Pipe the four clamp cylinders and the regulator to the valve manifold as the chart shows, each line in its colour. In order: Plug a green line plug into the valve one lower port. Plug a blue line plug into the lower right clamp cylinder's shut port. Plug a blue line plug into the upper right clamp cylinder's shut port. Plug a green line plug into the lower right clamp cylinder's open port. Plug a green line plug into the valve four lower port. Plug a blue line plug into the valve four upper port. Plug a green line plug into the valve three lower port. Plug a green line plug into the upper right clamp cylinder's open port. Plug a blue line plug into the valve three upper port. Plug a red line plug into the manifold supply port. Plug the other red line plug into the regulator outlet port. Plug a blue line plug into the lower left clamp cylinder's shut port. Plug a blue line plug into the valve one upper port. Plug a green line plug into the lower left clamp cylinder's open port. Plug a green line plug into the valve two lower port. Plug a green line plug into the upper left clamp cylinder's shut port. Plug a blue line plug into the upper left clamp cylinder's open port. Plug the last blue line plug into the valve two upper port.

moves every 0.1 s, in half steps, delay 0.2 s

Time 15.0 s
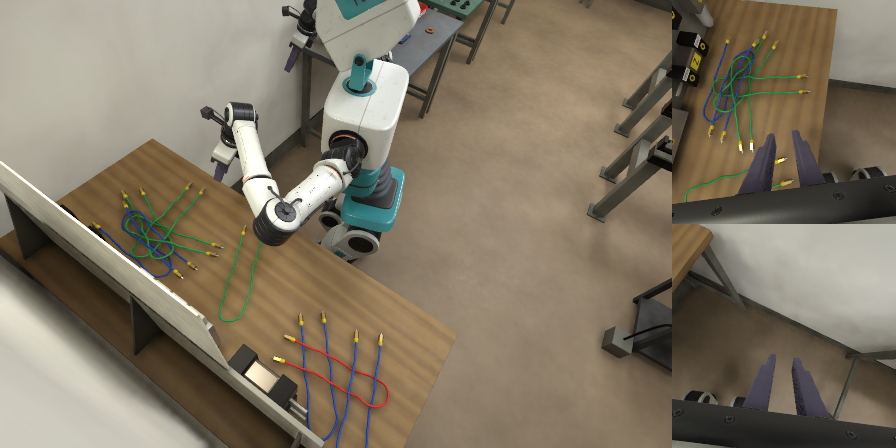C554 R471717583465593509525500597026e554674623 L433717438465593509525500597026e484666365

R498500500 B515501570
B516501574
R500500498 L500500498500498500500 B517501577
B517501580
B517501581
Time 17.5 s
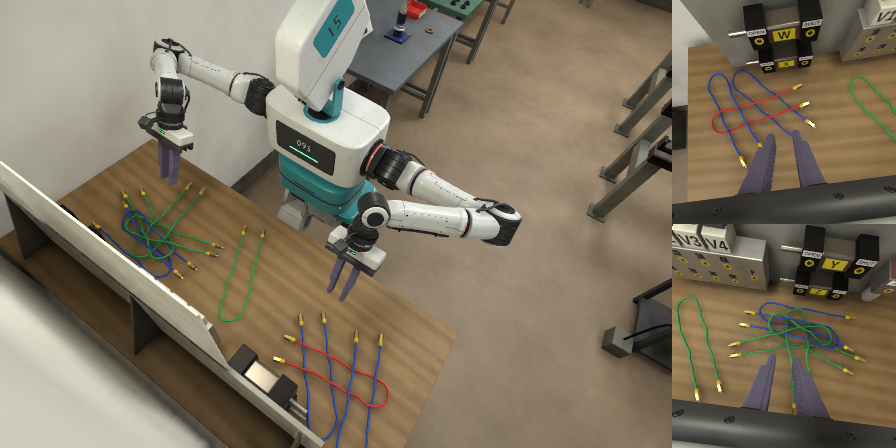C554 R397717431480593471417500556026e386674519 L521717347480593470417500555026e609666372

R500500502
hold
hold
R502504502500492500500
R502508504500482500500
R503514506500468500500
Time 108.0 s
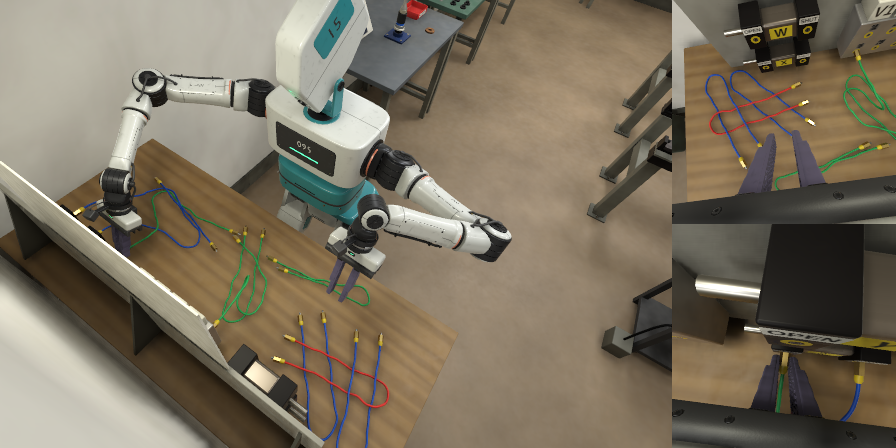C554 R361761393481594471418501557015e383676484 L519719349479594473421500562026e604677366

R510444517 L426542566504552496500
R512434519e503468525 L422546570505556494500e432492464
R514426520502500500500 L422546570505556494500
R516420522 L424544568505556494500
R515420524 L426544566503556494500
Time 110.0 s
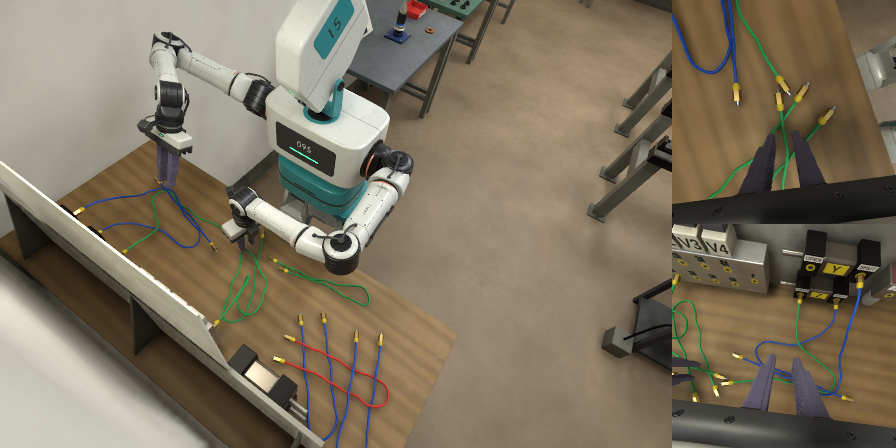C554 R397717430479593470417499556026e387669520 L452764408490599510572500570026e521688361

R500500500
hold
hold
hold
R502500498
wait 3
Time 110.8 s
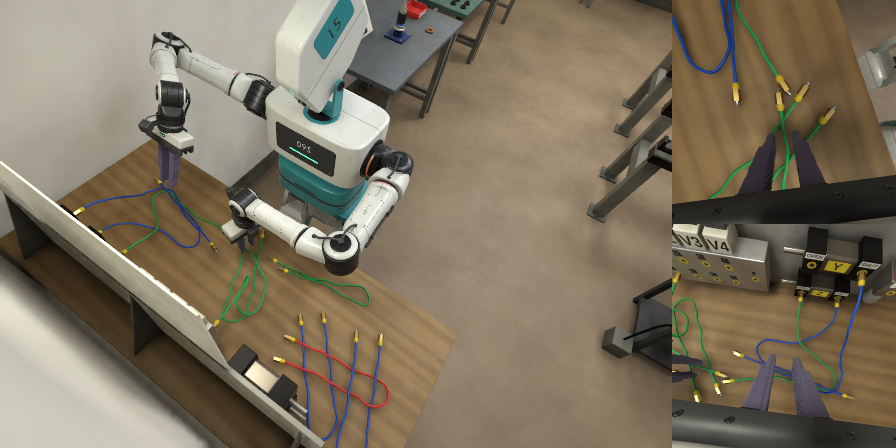C554 R397718430479593471417499556026e387669520 L452764408491599510572500570026e521688361

L500510500
L500520500
L498532502
L498540502
L500536500
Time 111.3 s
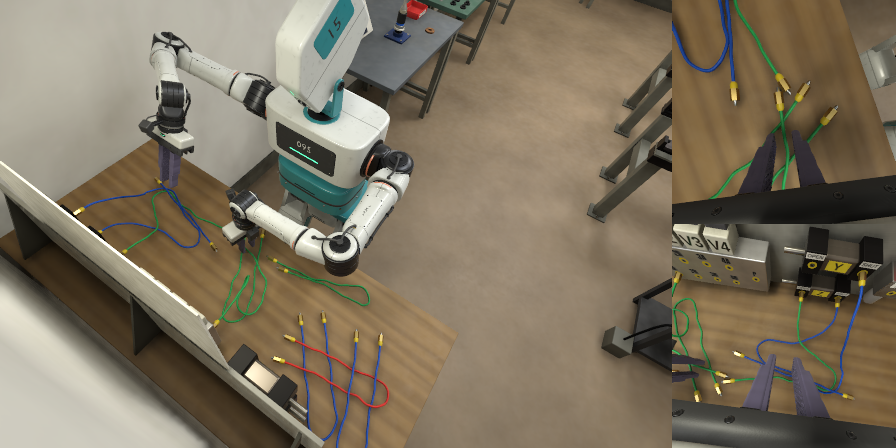C554 R397718430479593471417499556026e387668520 L452768408491599510572500570026e520691361

L500524500
L500512502
L500506502500500500475
hold
hold
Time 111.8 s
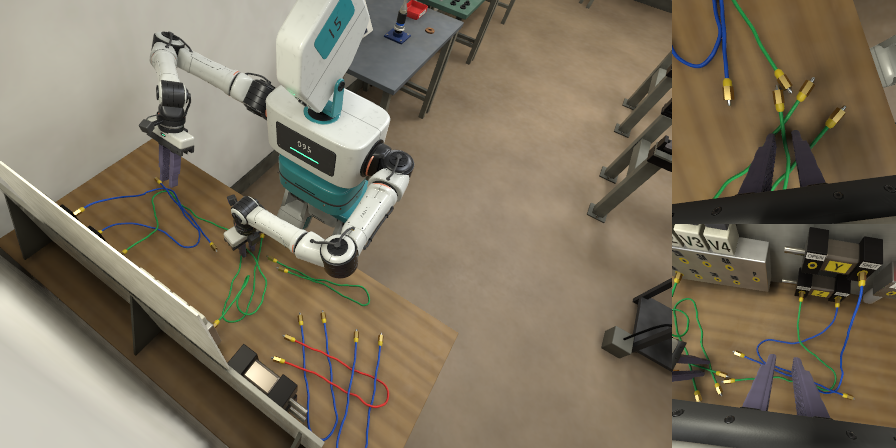C554 R398717430479593471417499556026e387668520 L452773408490599510572500570026e520693361

hold
hold
hold
hold
hold
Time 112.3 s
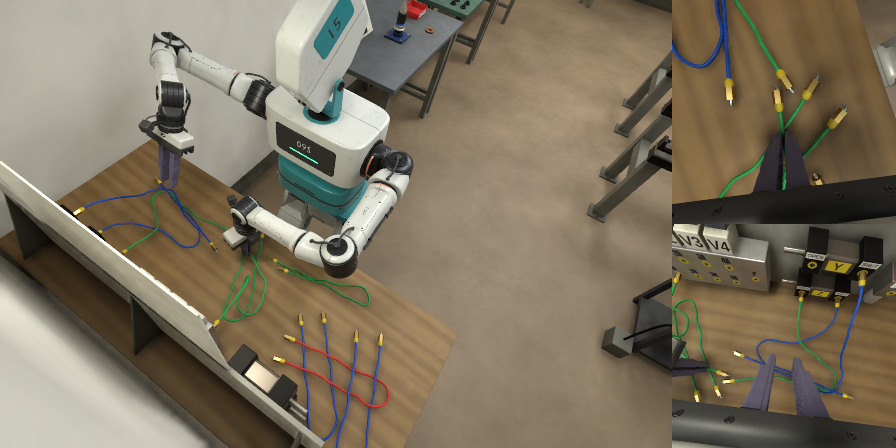C554 R397718430479593471417499556026e387668520 L451773407490599509571501570005e520693361

L506500503502502498500
L508490503502504498500
L510478497500510498500
L513470491500520500500
L521468488500530500500
L530468485500538500500
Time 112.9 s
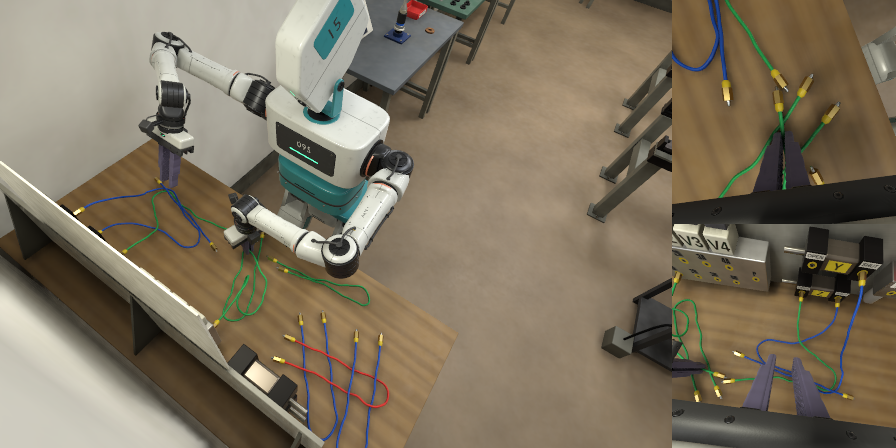C554 R397718430479593471417499556026e387668520 L453769407491599511577500563005e522691360

L532470484500542500500
L534474484500544498500
L534474482500546498500
L536474482500546498500
L536478482500544498500
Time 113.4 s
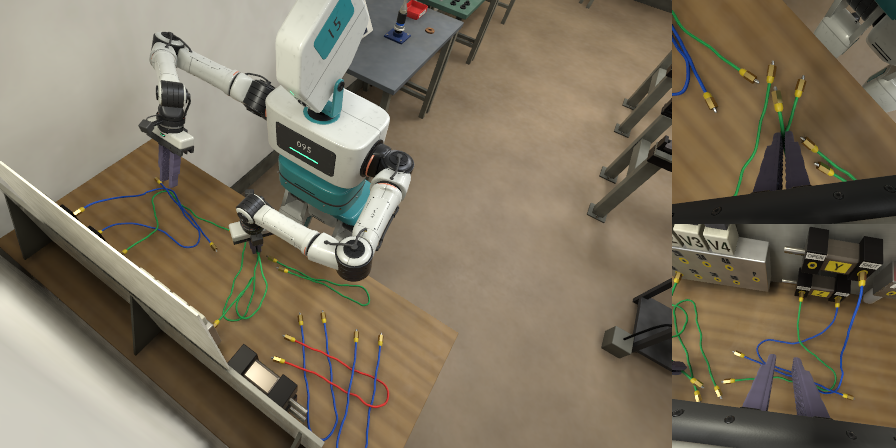C554 R397718430479593471417499556026e387668520 L461762403495599513595500532005e528688357

L538482482500544500500
L540492482500546500500
L544504483500546498500
L550518488500546498500
L554526488500546500500e533508492
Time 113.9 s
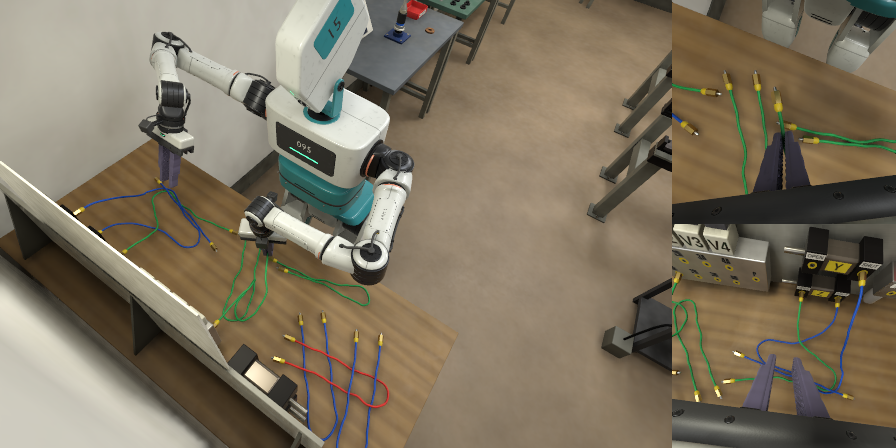C554 R397717430479593471417499556026e387668520 L472758398501599514599500489005e537686354

L554528486500546500500e537506492
R500500500 L554530486500546498500e537508492
L554530488500544498500
L552530488500544498500
L548526487500540500500
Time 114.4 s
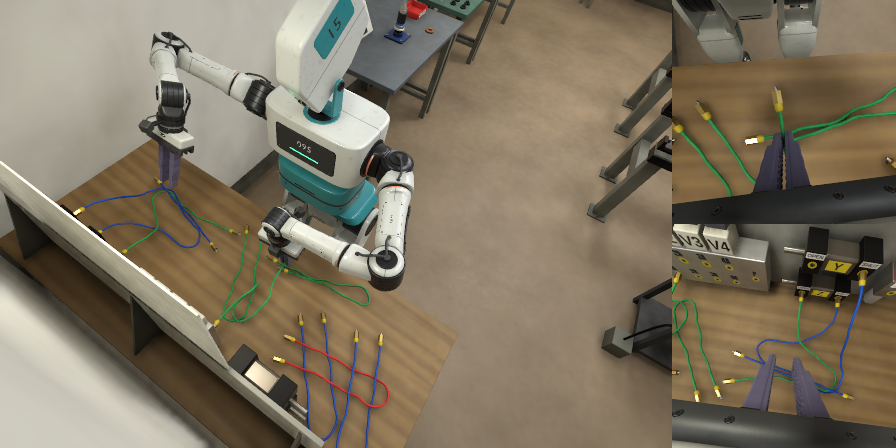C554 R397718430479593471417499556026e387669520 L488766394508599512583500444005e549689351

L542522489500534500500
L529516493500526500500
L519510496500516498525
hold
L502502498
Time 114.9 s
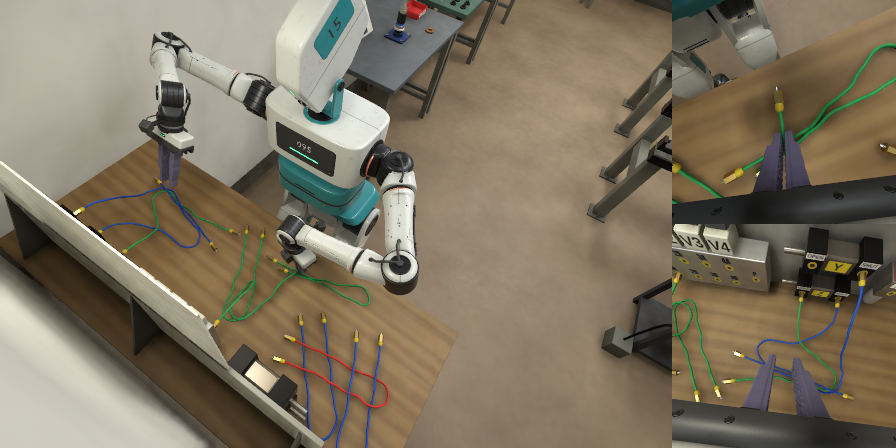C554 R397717430479593471417499556026e387668520 L498771392511599509564500423005e556691351

hold
hold
hold
L500496500
L500486500
L500472500
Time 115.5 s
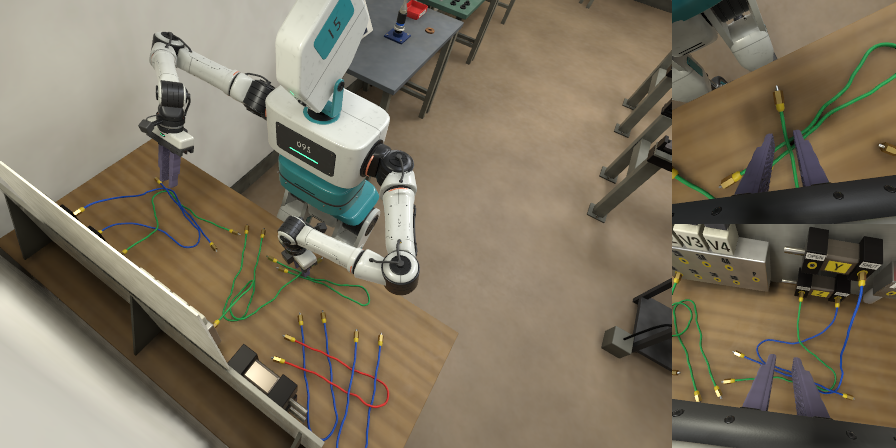C554 R397717430479593471417499556026e387668520 L498771392511599509563500423030e556691351

L500452500
L500434500500498500500
L500432498500486500500
L503440494500472498500
L505454493502454496500e524472501
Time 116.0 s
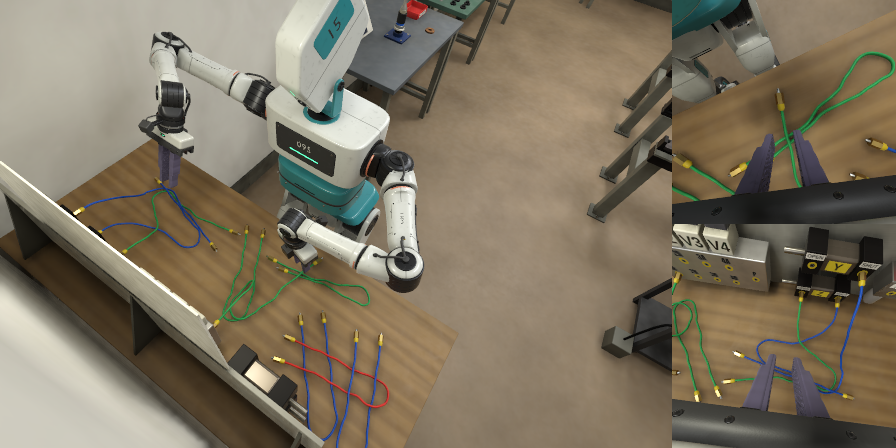C554 R397717430479593471417499556026e387668520 L498759392510599509565500424030e558684351

L507466491504438496500e534480502
L507474489504432498500e542490503
L508476487504430498500e544490505
L506474487504430498500e548488505
L505474489506430499500e547490507
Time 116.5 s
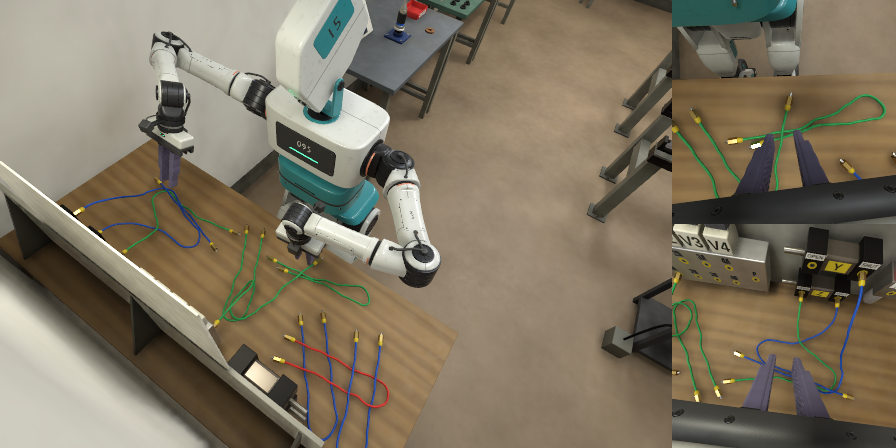C554 R397717430479593471417499556026e387668520 L500749389507599515592500460030e565680351

L506474487506430501500
L506476487504430500500
L504476486504430500500
L504474484504430502500
L504474482504430502500
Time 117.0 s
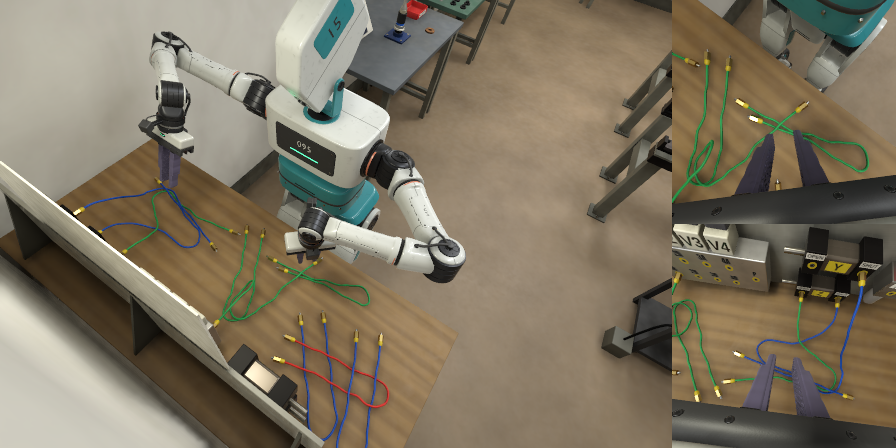C554 R397717430479593471417499556026e387668520 L501741385493598520594500533030e580677354

L504474482504430502500e544490517
L504476482504430502500e540486519
L506476483504430504500
L506474481502430504500
L506474481502430504500
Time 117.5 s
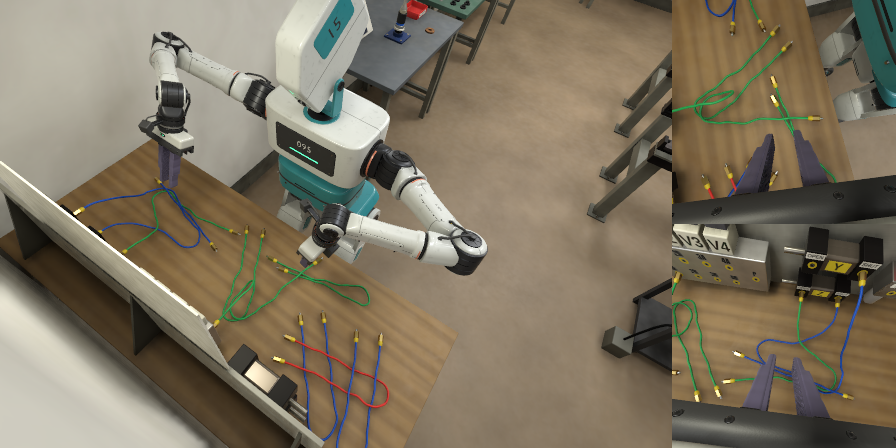C554 R397718430479593471417499556026e387668520 L502734381479597515558500581030e590675358

L506474481502430504500
L506474479500430504500
L508474479500430504500
L508474479500430504500e503476506
L511474477498428504500
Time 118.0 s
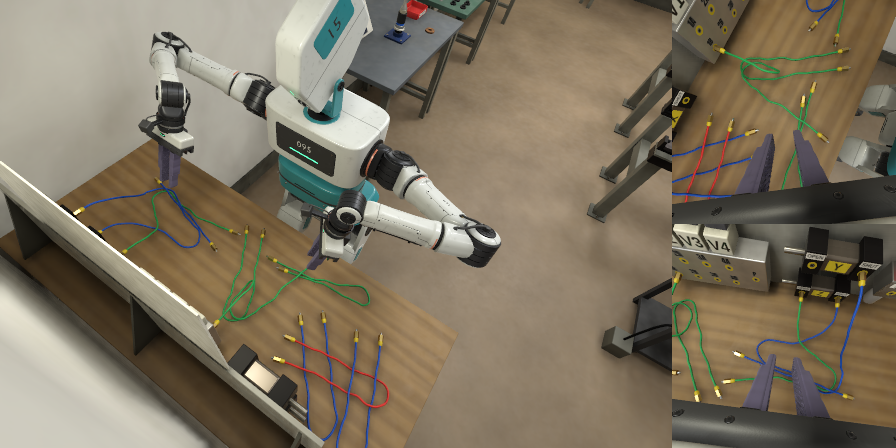C554 R397717430479593471417499556026e387668520 L504727376470595498495500600030e597674362

L510476479498430504500
L510476479498432504500
L512478481498438504500
L510482487498454502500
L505490491498470502500
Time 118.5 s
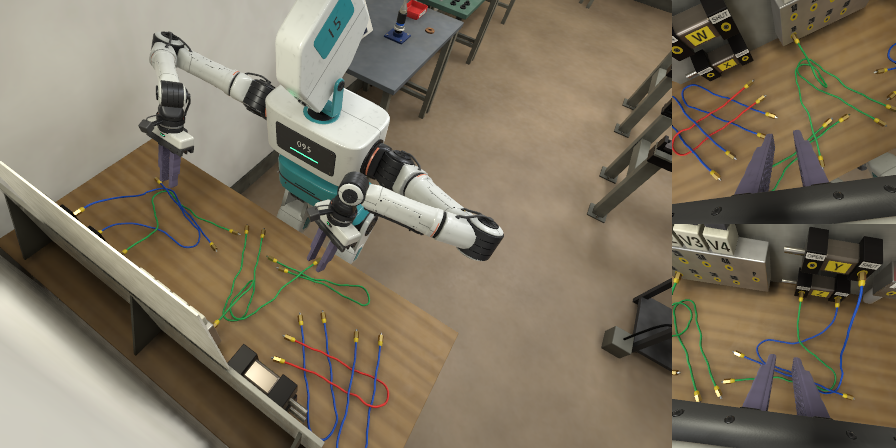C554 R397718430479593471417499556026e387668520 L507720369475594476430500571030e594666363

L503496494498484500500
L502500498500496500500
L500500500
hold
R500500500500498500500 L500500500500500500496
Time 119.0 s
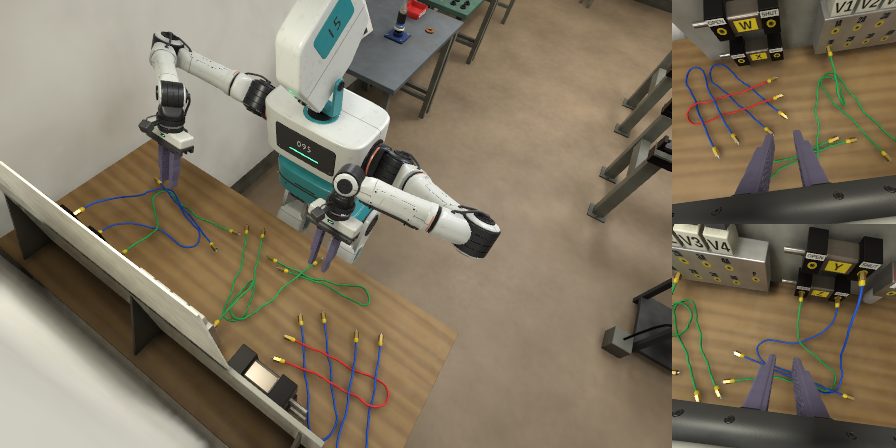C554 R397718430479593471417499556026e387668520 L509718367480593470417500556030e592664362

R504502498500492500500 L507500491
R510506497500482500500 L515500476
R519514494500466500500 L527500455
R527520491500452500500 L539500438
R533522490500440500500 L544500431
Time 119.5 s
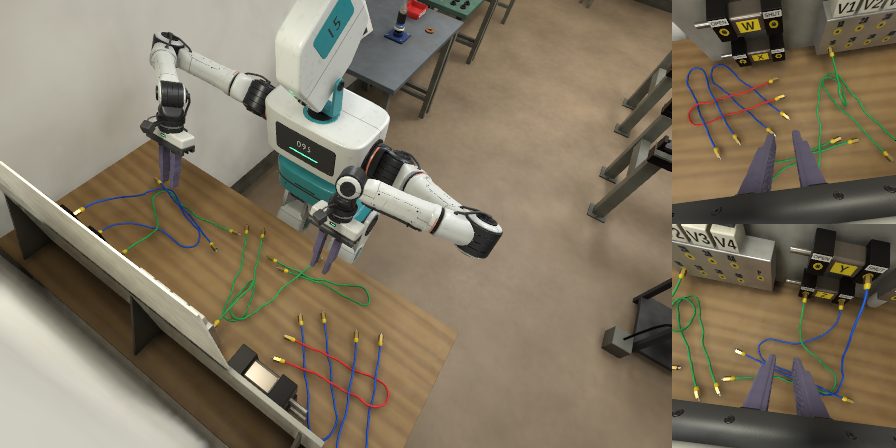C554 R399718430482593469412499547026e387670521 L511717364479593470417499556026e597668364

R537526490502430500500 L542500434
R539528492502428498500 L530500449
R539528492500428498500 L520500468
R539526492500428500500e497496492 L510500485
R541526495500426500500
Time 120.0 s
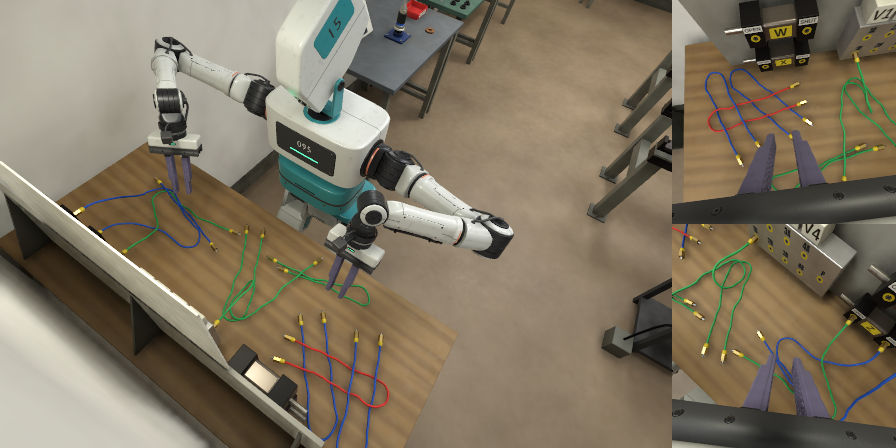C554 R408725427501594465400499495026e387674522 L521718348479593471417499556026e607675369

R539526494500426500500
R539528496500428500500
R539528496500428500500
R537528496500428500500
R536528498500428500500e492486443
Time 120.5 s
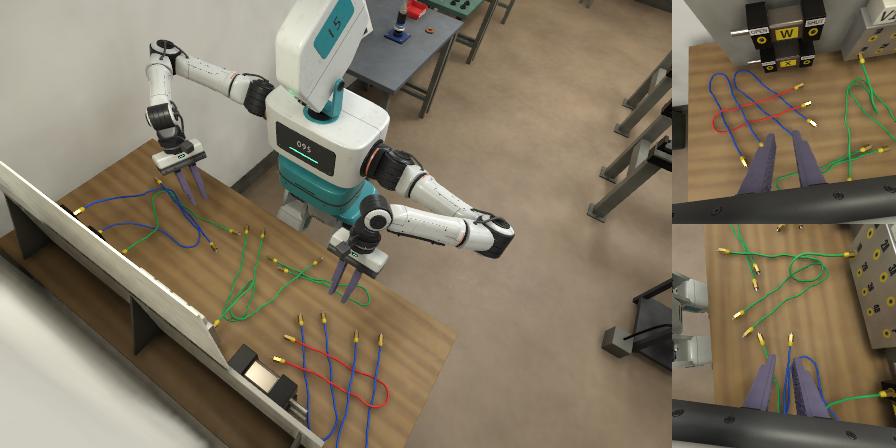C554 R419732426523594475427499432026e385673516 L522718346480593470417500556026e608675369

R534526498500426500500
R534526498500426502500
R532528498500428502500
R532528500500428500500
R532526500498428500500e506496428
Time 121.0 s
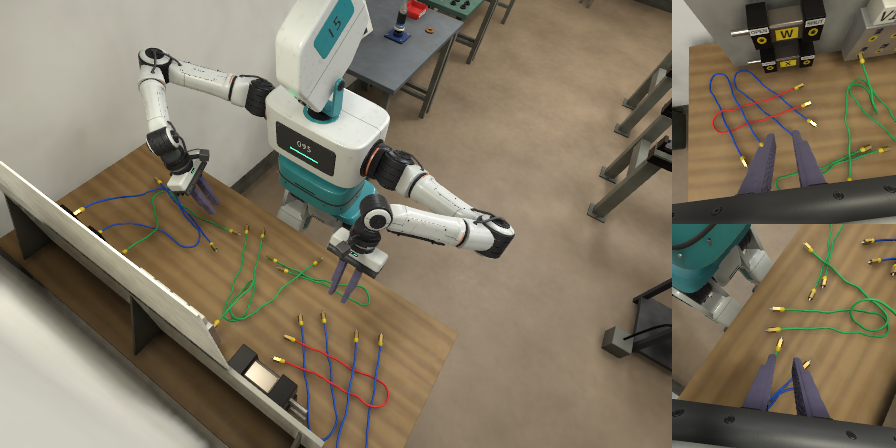C554 R429740425533594496489500401026e383670499 L522717347480593470417500556026e608675369

R530528497498428500500
R528528497500428502500
R527528497500428502500
R527526495498428500500e520504428
R527526495498428500500
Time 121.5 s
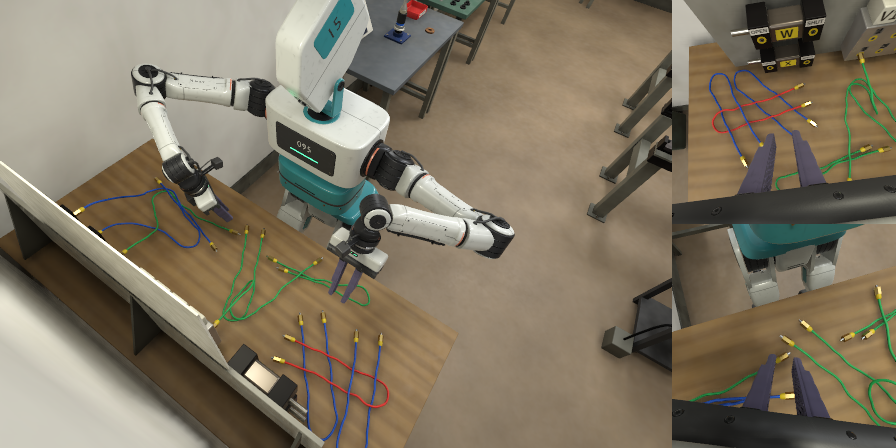C554 R437748425528594518555500416026e385671478 L522718347480593470417500556026e608675369

R527528497498428500500
R527530493498430500500
R525530493500434502500
R521528494500446500500e530506449
R515526496498460500500
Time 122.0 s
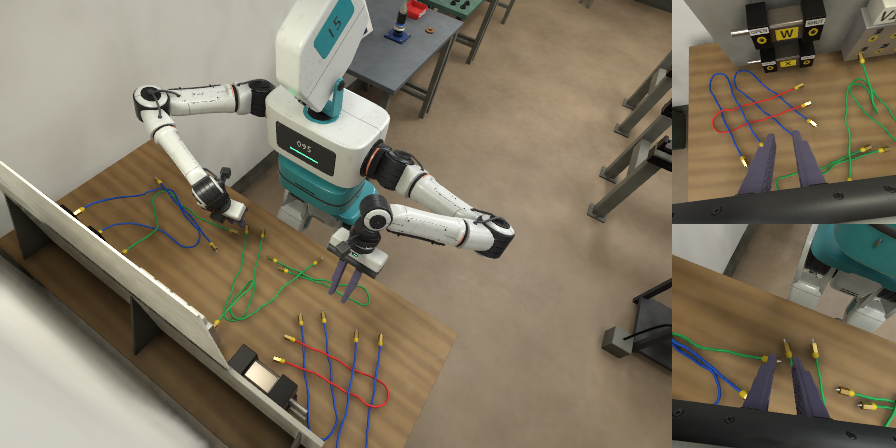C554 R445756423508595531597499477026e394675456 L522718347480593470417500556026e608675369

R506522497498476500500
R504518498500488500500
hold
hold
R500500500498500500500
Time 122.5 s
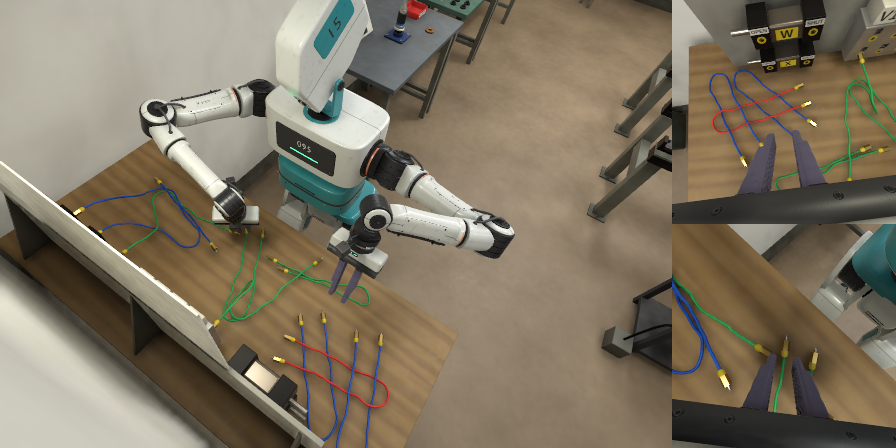C554 R448762422499595532600499505026e397676450 L522717347480593470417500556026e608675369

hold
hold
R499508508500500500497
R500518518
R499530526
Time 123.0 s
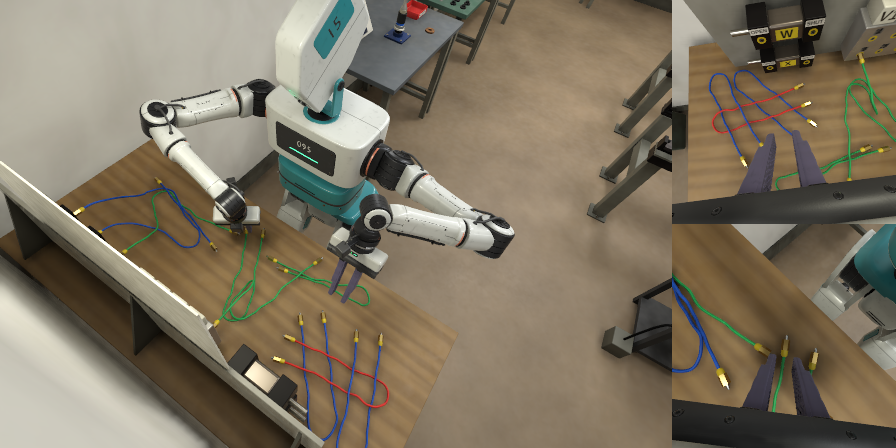C554 R448763422499595532600500505026e397677450 L522718346480593470417500556026e608675369

R499536530502502500500
R500536520
R501530510
R500522504
R500514500
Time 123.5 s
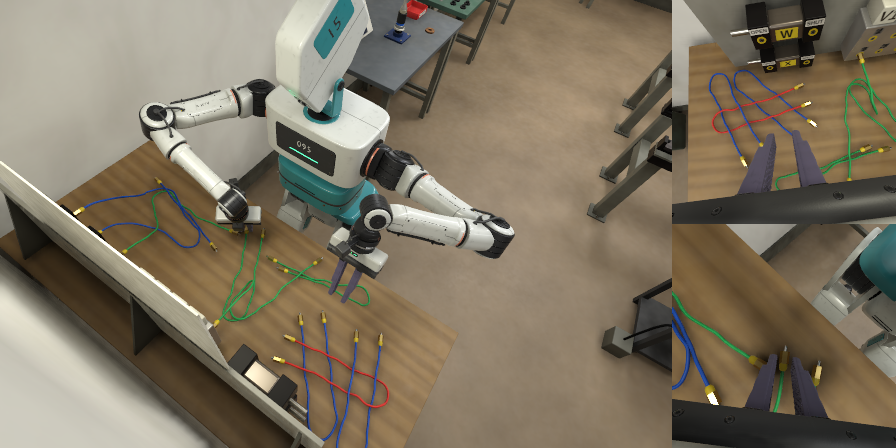C554 R448770428499595532600500504023e395681452 L522717347480593470417500556026e608675369

hold
hold
R500500500500500500477
hold
hold
hold
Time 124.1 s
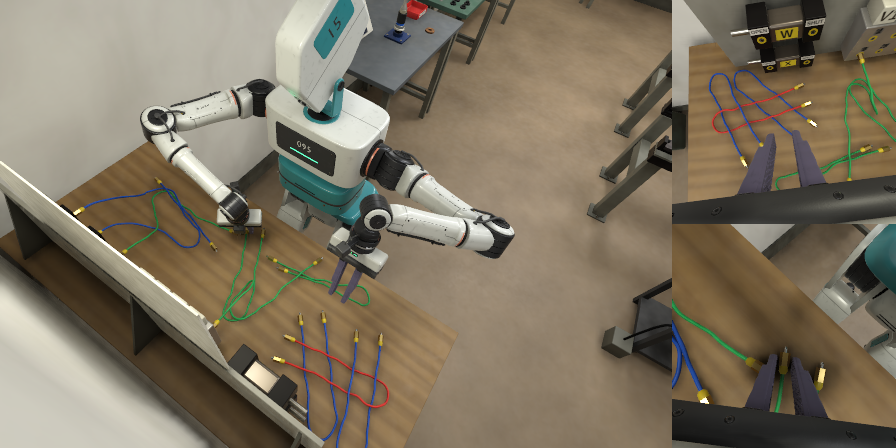C554 R448774429499595532600500505023e395683452 L522718346480593470417500556026e608675369

hold
hold
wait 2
R500490500
R500476500
R500458500
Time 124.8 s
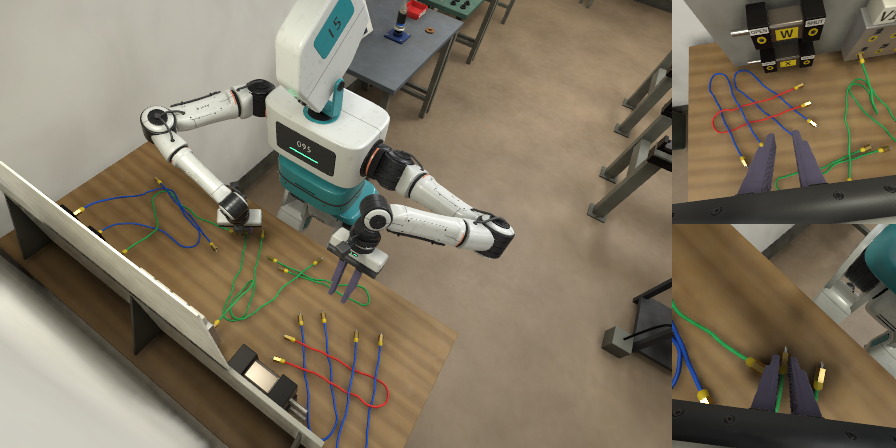C554 R448773429499595532600500505015e395682452 L522718346480593470417500556026e608675369

R500446500500502500500
R496440496500512500500e494464517
R495442491502524500500e494466519 Le500492502
R492456483502538500500e489478523
R489472477500552500500e489490523
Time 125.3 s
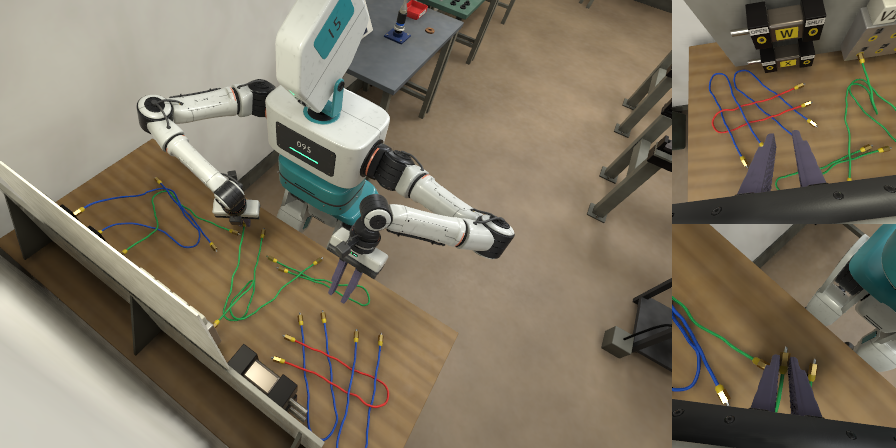C554 R448759428502595532600500495015e394674456 L522718346480593470417500556026e608675369

R485484472500562500500e485498528
R484490468500568500500e484498530
R484494466500570500500e484498532
R484494466498572500500e486496533
R482492466498572500500
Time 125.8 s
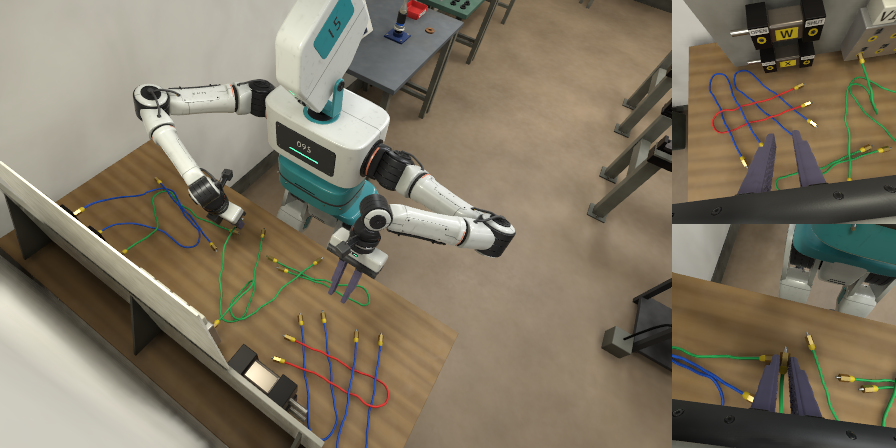C554 R444754421518595527584500446015e391673461 L522718347479593470417500556026e608675369

R482492466500570500500
R480494465500570500500
R480494463500572500500
R478492463500572500500e493488529
R478492463500570500500e495484526
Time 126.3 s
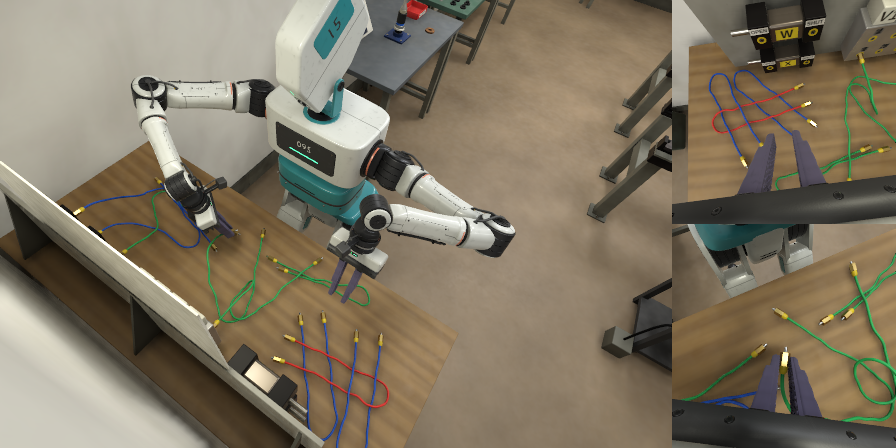C554 R439752410532595507523500403015e386673472 L522718346479593470417500556026e608675369

R478492463498570500500e498486522
R476494465498572502500
R476492465500572500500
R474490465500572500500
R474492465500572500500
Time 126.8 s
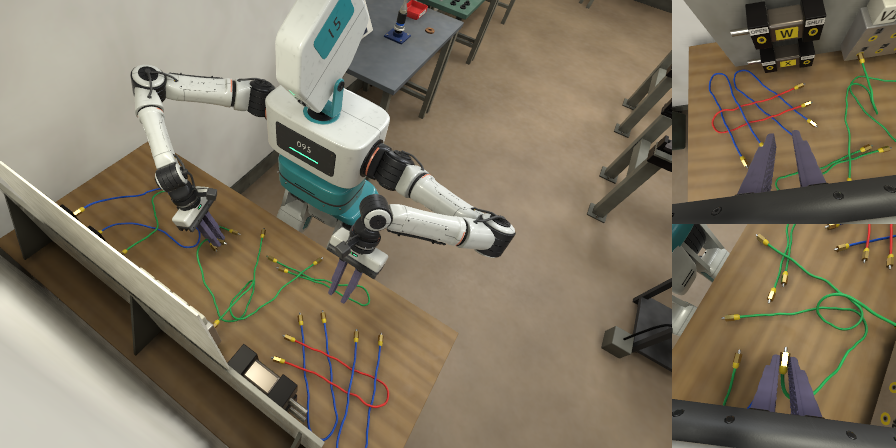C554 R433750401530595487463499407015e386669477 L522718347480593470417500556026e608675369

R474492467500572500500e508474499
R472492467500572500500e513466489
R472492467500570500500
R471494469500570502500
R471496469500572502500
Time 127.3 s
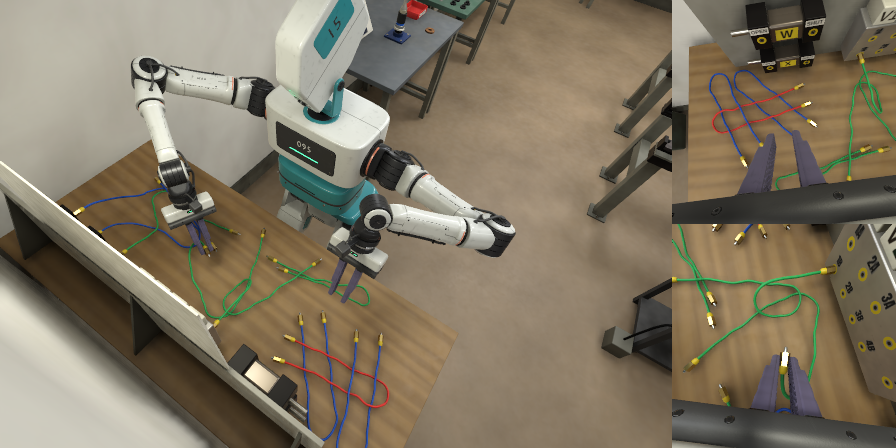C554 R425748390514594470410500457015e388661477 L522717346480593470417500556026e608674369

R471496471500574500500
R471498471500572500500
R471500473500570500500e523488458
R473506475500568500500e519500458
R476520477500556500500
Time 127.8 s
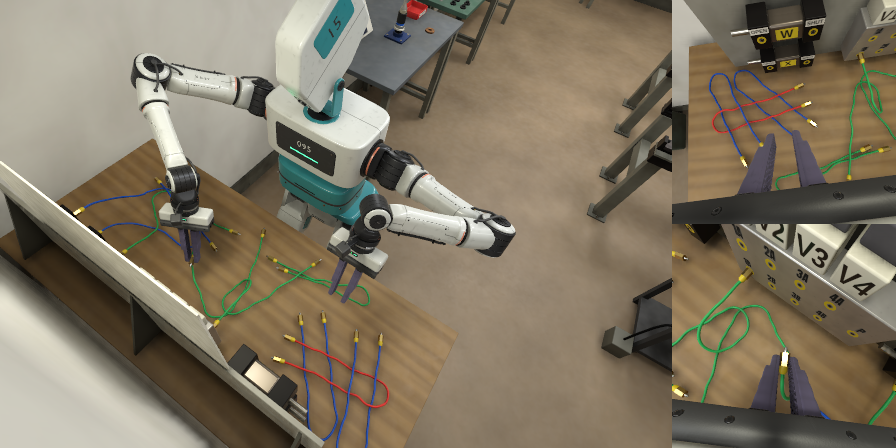C554 R418747383494595468401500517015e393656469 L522718347480593470417500556026e608674369

R480534480500542502500
R486546484500526502500
R488548485498512500500e499534476
R488538485498504500500e492542485
R488526485e495530489
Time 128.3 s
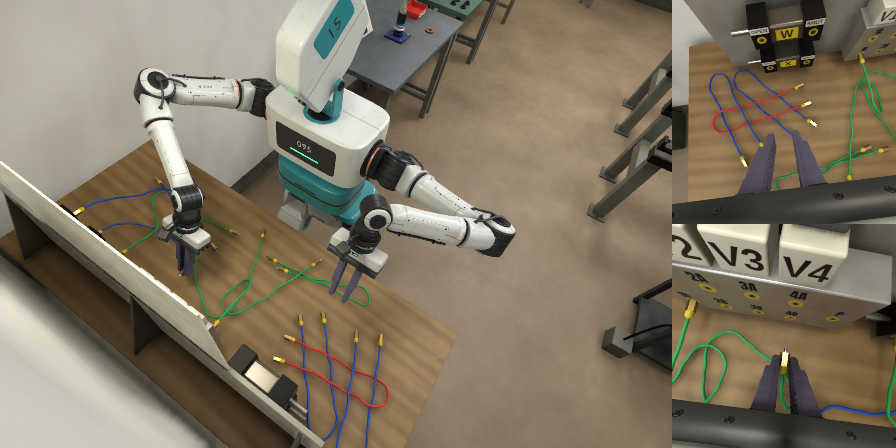C554 R412755377481595474416499555015e398658458 L522718346480593470417500556026e608674369

R491512487e499516492
R495504491
hold
hold
hold
